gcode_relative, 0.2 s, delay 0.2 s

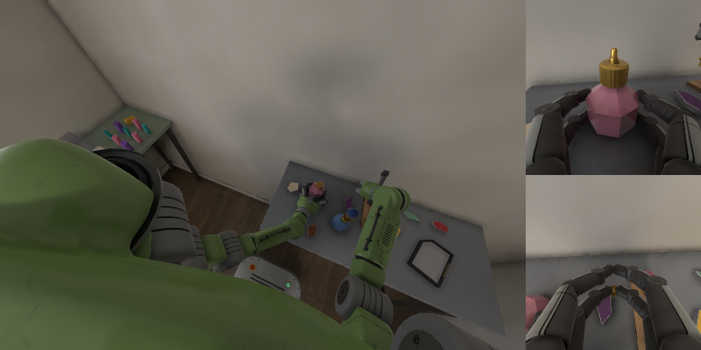R 608 -249 115, 61 -1 -79, -2 -100 0, 0, tips 18 -6 146, 18 7 146, -18 10 147, -18 -10 147. L 558 -61 31, 95 -20 -22, -21 -98 0, 60, tips 19 38 146, 18 -38 146, -18 -39 147, -18 37 146. Base. Camera 96 27 816, 48 21 -85, 40 -92 0

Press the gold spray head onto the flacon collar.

T1 G91 G1 X-6.0 Y46.1 Z15.4
T2 G91 G1 X0.0 Y0.0 Z0.0 A0.0 B0.0 C0.0 S46.0
T2 M100 (index) 0.0 -1.0 1.0
T2 M100 (middle) 0.0 0.0 1.0
